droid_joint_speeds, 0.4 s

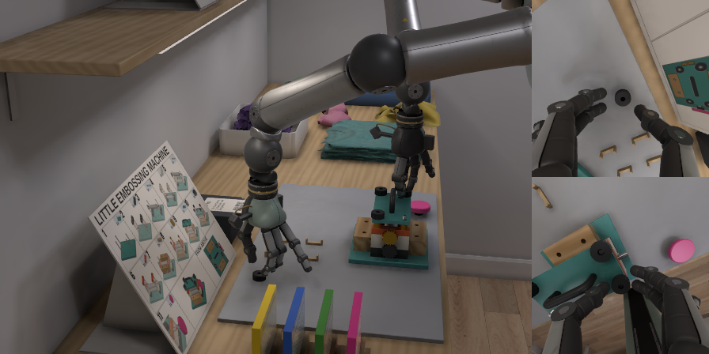R joints 99 15 -123 123 -60 -8 -55, 358 -65 133, 0 0 -100, -36 -93 1, 31, tips 0 -24 145, 23 23 147, 0 24 147, -23 98 133. L joints 83 17 -119 56 -60 10 -78, 636 197 51, 1 1 -100, 85 -53 0, 40, tips 0 29 145, 23 -28 147, 0 -28 147, -23 -103 129. Torso joints 880. Base. Camera 337 1568 765, 19 -92 -35, -98 -21 -1

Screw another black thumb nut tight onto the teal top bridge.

[0.17, -0.11, -0.18, 0.05, 0.21, 0.03, -1.83, 0.92, 0.000, 0.013, -0.001, 0.000, -0.009, 0.000, 0.000, -0.006, 0.000, 0.000, 0.000, 0.000, 0.01, 0.01, 0.01, 0.02, -0.01, 0.00, 0.01, 0.69, 0.000, 0.000, 0.000, 0.000, 0.000, 0.000, 0.000, 0.000, 0.000, 0.000, 0.000, 0.000, -0.007, 0.000, 0.000, 0.000]
